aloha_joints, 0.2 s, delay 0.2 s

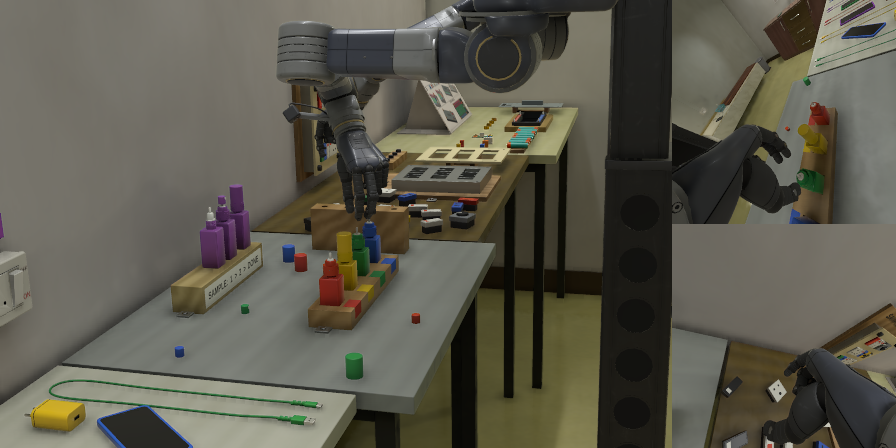R joints 63 98 -111 96 57 -53 78, 539 -371 170, 0 1 -100, 88 -48 0, 47, tips 15 4 124, 15 89 125, 6 43 74, -10 40 66, -22 39 60. L joints 0 90 -107 78 110 -107 -153, 367 41 153, 0 1 -100, 64 -77 0, 37, tips 17 -21 124, 24 -73 125, 6 -73 125, -10 -40 61, -22 -40 55. Torso joints 601. Base. Camera -116 1641 576, 30 -92 -26, -95 -30 -4
[-0.001, 1.572, -1.867, 1.354, 1.921, -1.864, -2.668, 0.39, 0.017, -0.021, 0.124, 0.024, -0.073, 0.125, 0.006, -0.073, 0.125, -0.010, -0.040, 0.061, -0.022, -0.040, 0.055, 1.107, 1.717, -1.943, 1.667, 1.002, -0.927, 1.361, 0.49, 0.015, 0.004, 0.124, 0.015, 0.089, 0.125, 0.006, 0.043, 0.074, -0.010, 0.040, 0.066, -0.022, 0.039, 0.060, 0.601, 0.000, 0.000, 0.000]

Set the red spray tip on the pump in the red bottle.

[0.000, 1.603, -1.865, 1.360, 1.951, -1.872, -2.667, 0.39, 0.015, -0.020, 0.124, 0.024, -0.073, 0.125, 0.007, -0.073, 0.125, -0.010, -0.040, 0.065, -0.022, -0.040, 0.059, 1.109, 1.725, -1.937, 1.670, 1.012, -0.930, 1.355, 0.48, 0.015, 0.005, 0.124, 0.015, 0.089, 0.125, 0.006, 0.043, 0.075, -0.010, 0.040, 0.066, -0.021, 0.039, 0.060, 0.598, 0.000, 0.000, 0.000]
